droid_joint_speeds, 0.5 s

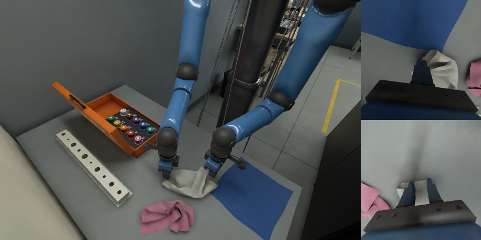R joints -26 17 64 0 -82 -91, 487 -19 17, 0 0 -100, -89 -45 0, 32. L joints -14 -7 99 0 -93 -76, 382 139 49, 0 1 -100, 100 0 0, 2. Torso joints 845. Base. Camera 772 252 701, -58 -44 -69, -63 77 4

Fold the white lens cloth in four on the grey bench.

[0.04, 0.02, -0.07, 0.00, 0.05, -0.04, 0.66, 0.00, 0.00, 0.00, 0.00, 0.00, 0.00, 0.99, 0.000, 0.000, 0.000, 0.000]
